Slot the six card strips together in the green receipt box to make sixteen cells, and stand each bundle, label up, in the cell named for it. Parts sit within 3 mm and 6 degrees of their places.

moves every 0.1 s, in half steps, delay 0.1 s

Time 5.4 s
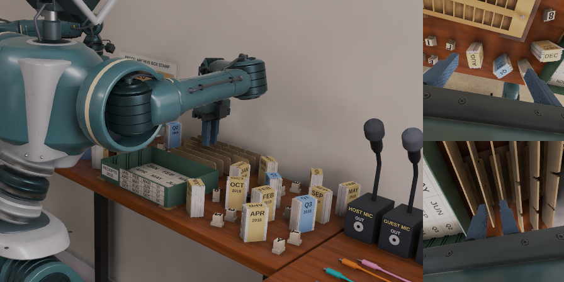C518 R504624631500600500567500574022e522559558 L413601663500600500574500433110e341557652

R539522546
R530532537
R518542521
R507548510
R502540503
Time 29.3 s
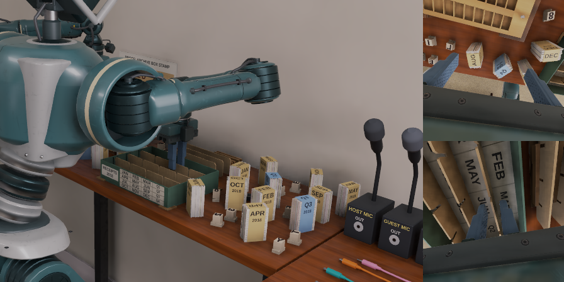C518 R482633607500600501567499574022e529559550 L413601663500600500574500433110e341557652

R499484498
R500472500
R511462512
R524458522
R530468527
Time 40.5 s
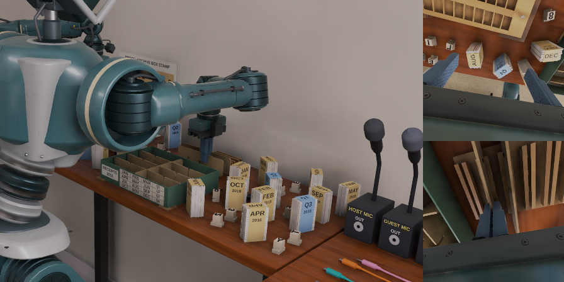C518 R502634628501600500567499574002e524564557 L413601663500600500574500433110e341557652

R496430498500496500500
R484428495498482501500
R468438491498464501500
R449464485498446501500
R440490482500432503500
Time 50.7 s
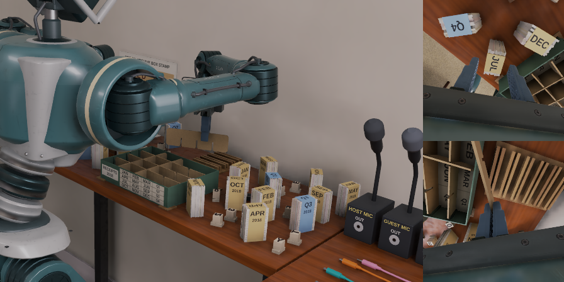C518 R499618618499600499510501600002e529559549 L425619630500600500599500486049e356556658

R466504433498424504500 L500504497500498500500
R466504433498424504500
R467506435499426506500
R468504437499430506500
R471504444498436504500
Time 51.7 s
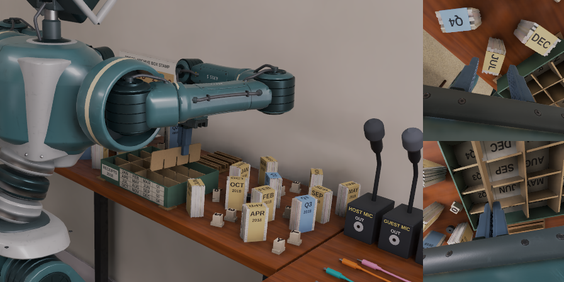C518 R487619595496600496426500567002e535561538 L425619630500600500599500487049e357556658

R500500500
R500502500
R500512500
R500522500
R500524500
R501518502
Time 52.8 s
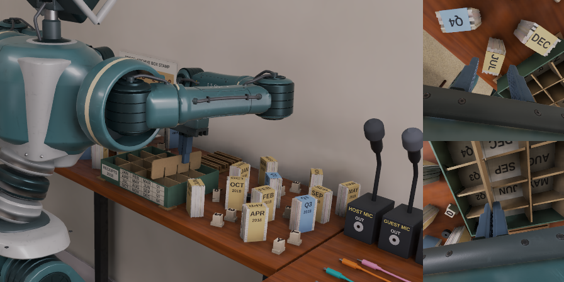C518 R487625595496600496426500567002e535564538 L425619630500600500599500487049e357556658

R499518498
R499514498502500499500
hold
hold
hold
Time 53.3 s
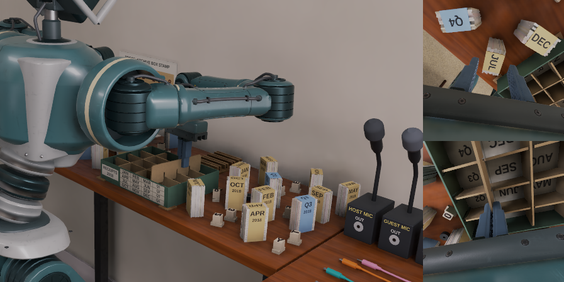C518 R487628595497600497426500567002e535566538 L425619630500600500599500487049e357556658

R499512498504500495500
R498522497507500492500e500500503
R498530497505500494500
R499534498503500498500
R500534500
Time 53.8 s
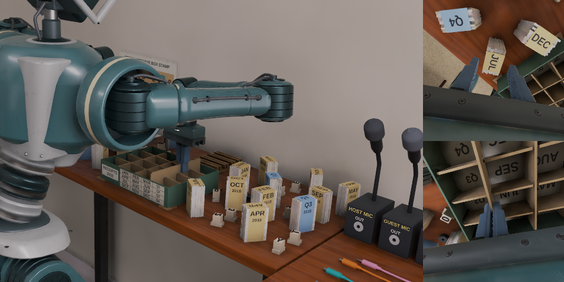C518 R487633595501600501426500568002e535567538 L425619630500600500599500487049e357556658

R500528500
R499518498
hold
hold
hold
R500500500
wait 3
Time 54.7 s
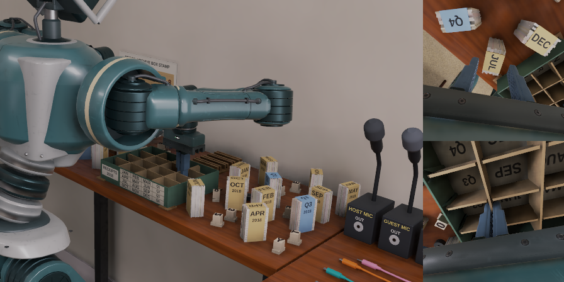C518 R487636595501600501426500567002e535569538 L425619630500600500599500487049e357556658

R500500500500500500520 L499510498500502500495
L500522497500504500500
L500534497
R500498500 L500536500
R500490500 L498530501
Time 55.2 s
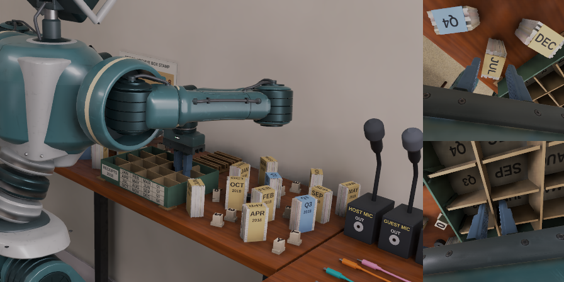C518 R487636595501600501426500567022e535569538 L425624629500600500599500485044e357558659

R500480500 L500518500500500500479
R499466498
R499450498 L500502500
R500436500
R502432496500496500500 L500498500
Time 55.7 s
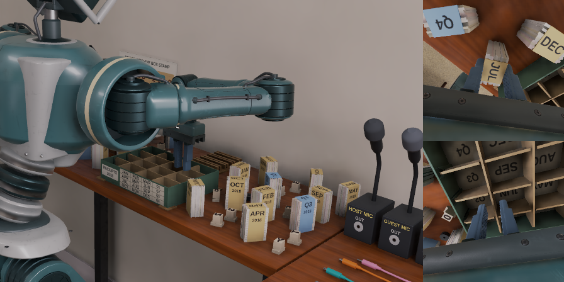C518 R487626595501600501426500568022e536563537 L425627629500600500599500485032e358560659

R509434471500482500500 L500486500
R517446443500466500527 L500470500
R525474412500446500500 L502452499
R531502393499432498500 L502436499
R531516390497424500500e519508387 L502420499
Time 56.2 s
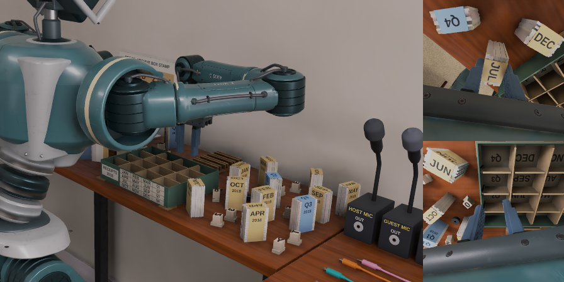C518 R491616578501600501407500537040e540560520 L425618629500600500599500485032e357557658

R528518400497424500500 L503412498500496500500e495458494
R522516419499428498500 L514416489500482500500
R516516441500438500500 L529432479500466500500
R510512466498454501500 L545464470500448500500
R505506484497470500500 L556492464500434500500
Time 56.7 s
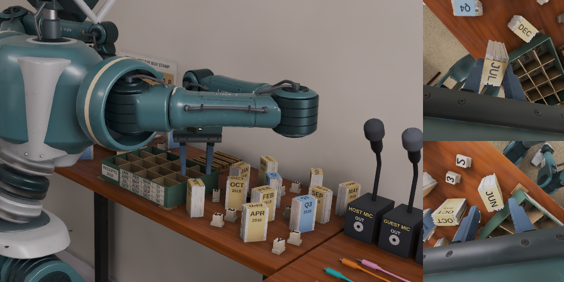C518 R496619559501600501402501480049e541562498 L431601626500600500600500508032e364546658

L562506459500428500500
R502502499500496500500 L562506459499426498500e582468497
L559504462500430497500
L551504465502438499500
L538504474500454500500
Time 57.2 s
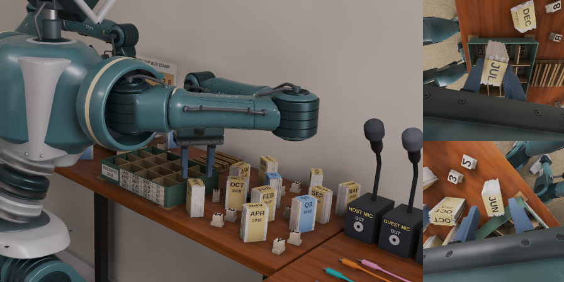C518 R497620558501600501404501474049e541563497 L444602616500600500579500561032e381540658

L524502485499472498500
L510500493499486498500
hold
hold
hold
R500510503500500500494 L498520501
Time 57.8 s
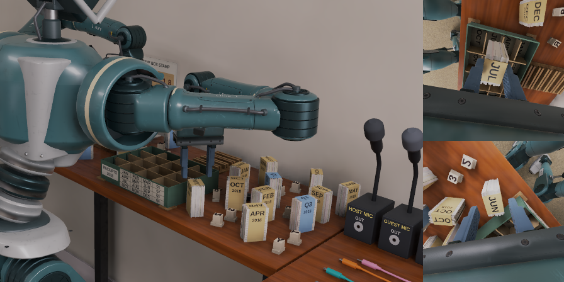C518 R497620559501600501404501474049e541563497 L449602613501600500567500574032e388538657

R499524506500502500500 L497544500
R499536506 L497570500
R500538503 L498584501503500500500e519534509
R500530500 L498586501e520534507
R500520500500500500479 L500576500e518536507
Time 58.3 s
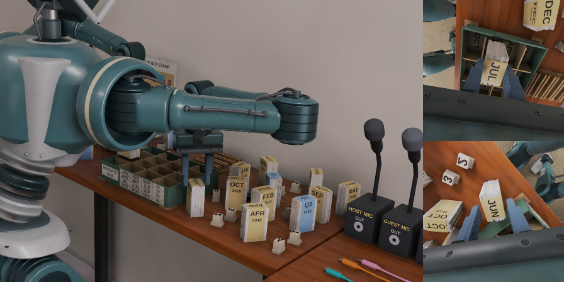C518 R496626560501600501403501475043e541566499 L448615613500600500567500574032e391544658

L500552500e511526504
R500502500 L500530500e502510503
Le501504502
R502498499 L500504500500500500510
R501486502 L500504500500500500505
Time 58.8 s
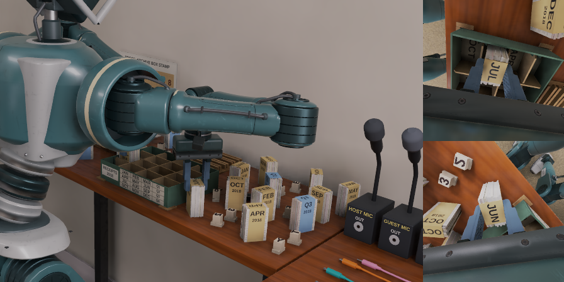C518 R496629559501600501403501475032e541567499 L448627613501600500567500574032e393549659

R500470500
R500448500
R499432498
R500418500 L500490500
R498410501500502500500e497454500 L500480500
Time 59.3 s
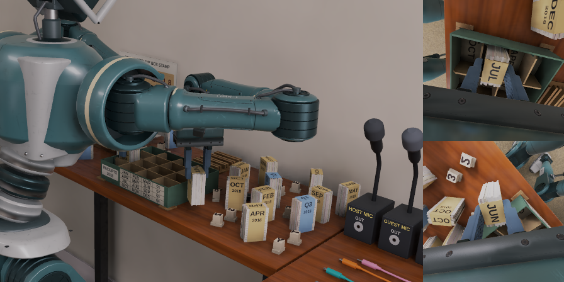C518 R497619559501600501403501475031e541562498 L448627613501600500567500574037e394550659

R496416511500518500500e496452515 L500468500
R489432523500540500500e499458528 L498458501500502500500
R486462535500560500500e499468543 L487448509500514500500
R484488542500574500500 L474448522498528501512
R482500543500578500500 L452468540498550501500
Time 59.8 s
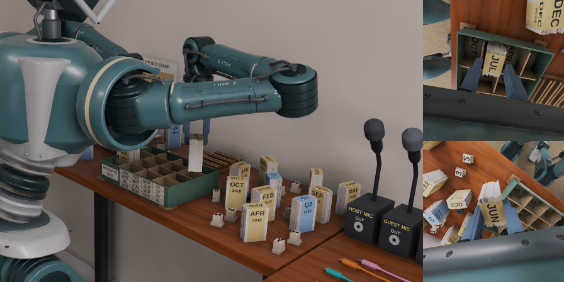C518 R495600564501600501400501500031e540552504 L447618614501600500570499572037e390546659

R480504544501580502500 L436492552498570501500
R483504545501580502500 L432506555500578500500e398524500
R483502545500582500500 L433508554500580500500e400520492
R482502543502580499500 L438508551501580502500
R482502543502580499500 L440508549501582502500
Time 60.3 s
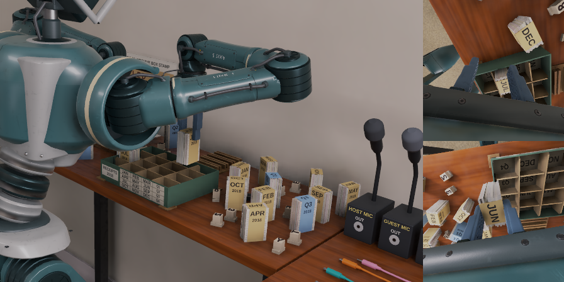C518 R491601575501600500425500566031e539548517 L433615626501600500598499522049e366549659

R482502543501580502500e485480543 L446506545500580503500
R483502545501580502500 L449506542500580503500
R482502543500580500500 L454506539500580500500
R482502543500580500500 L456508535500580500500
R482502543502580499500 L461508531500582500500
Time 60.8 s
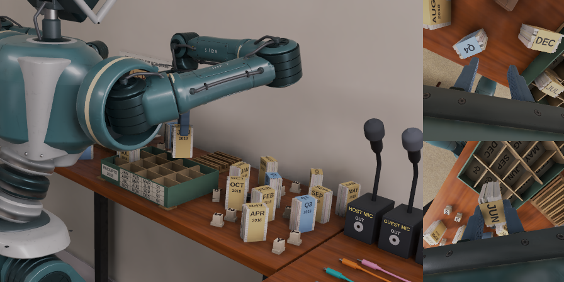C518 R485602588501600500494500600031e534543532 L418617639501600500584499445049e343557653

R483502545503578500500 L467506527501580502500
R484502542503578500500e477482537 L475506521501578502500
R484502539500574500500e476482535 L482506516498572501500
R487500529500556500500e482488526 L487506509498554501500
R493500520500536500500e489494516 L494504505500536500500
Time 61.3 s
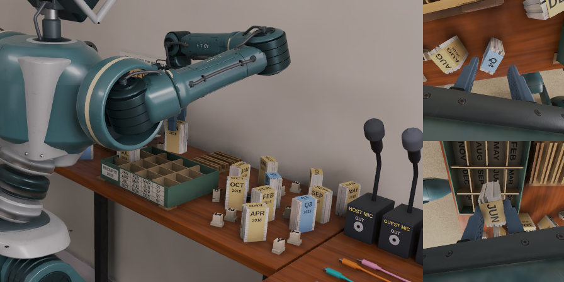C518 R482602598501600501554499584031e530540540 L411619645501600500536500407049e337560650

R497500510501518502500 L498500501501518502500
L499500498500506500500
R500500500
hold
R500502500 L502502499500500500490
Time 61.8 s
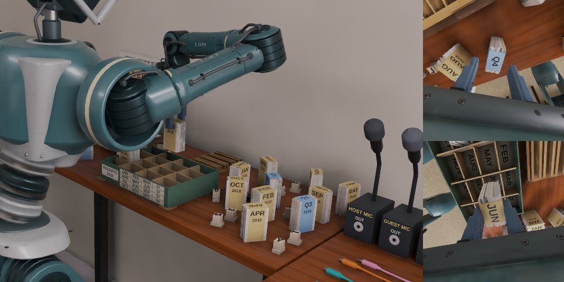C518 R481603600500600501568499574031e528540542 L410619645501600500520500402049e336561649

R500520500 L503512498
R502542499 L502522496
R502568499499500498500 L500532497
R500584500 L499536498e504502502
R500586500 L500530500e504500502
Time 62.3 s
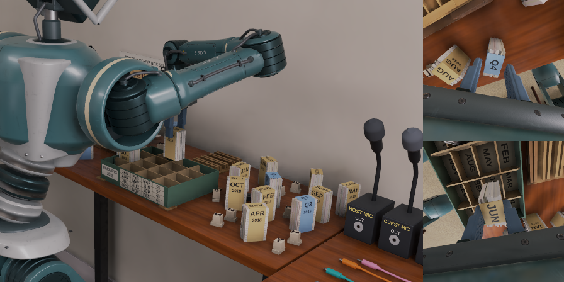C518 R481613600501600500567499574031e529545545 L411624644501600500520500402039e336562650

R500576500 L500520500500500500479e504498502
R500552500
R500528500
R500512500
R500504500500500500510 L500498500
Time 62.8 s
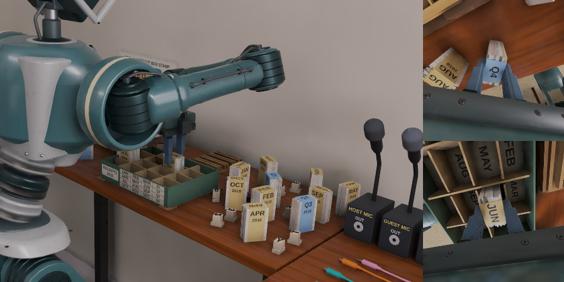C518 R481627600501600501567499574031e530551547 L411628644501600500520500402027e337562650

R500500500500500500505 L500486500
L500470500
L502450499
R500498500 L502436499
R500490500 L502420499
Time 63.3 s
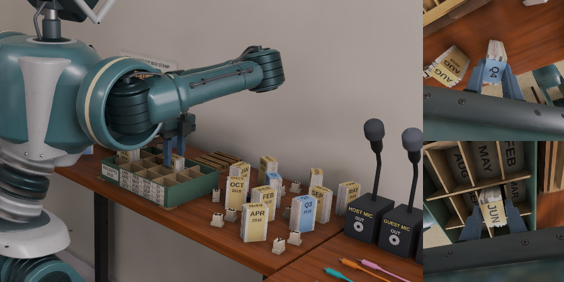C518 R481628600501600501567499574036e530552547 L411622644501600500520500402027e336561649

R500478500 L505412496500496500500
R500464500 L520416480500482500500
R503454498 L539432459500464500500e545454521
R523448488 L563462434500444500500
R552448476500502500512 L578488417500428500500
